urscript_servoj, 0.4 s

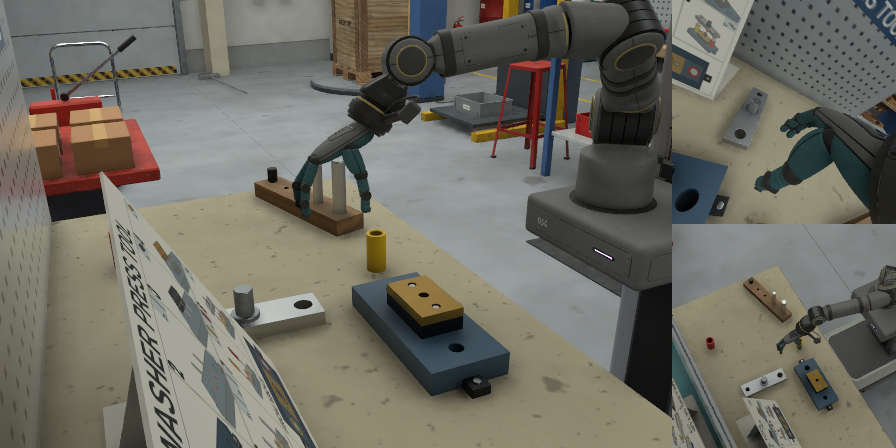R joints -49 49 -66 77 55 45 2, 640 86 132, 6 19 -98, 95 -33 -1, 68, tips 12 -1 105, 20 79 106, 6 80 105. Torso joints 535. Base. Camera 928 846 442, -33 -86 -38, -93 37 -3
servoj([-0.8500, 0.8564, -1.1593, 1.3439, 0.9524, 0.7782, 0.0373])
rq_move(39)
set_thumb([0.012, -0.001, 0.105])
set_index([0.020, 0.079, 0.106])
set_middle([0.006, 0.080, 0.105])
set_torso([0.535])
set_base([0.000, 0.000, 0.0000])

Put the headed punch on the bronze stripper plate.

servoj([-0.6465, 0.9178, -1.2095, 1.2703, 0.9881, 0.8218, 0.1273])
set_thumb([0.013, -0.002, 0.105])
set_middle([0.006, 0.079, 0.105])
set_base([0.000, 0.000, 0.0001])
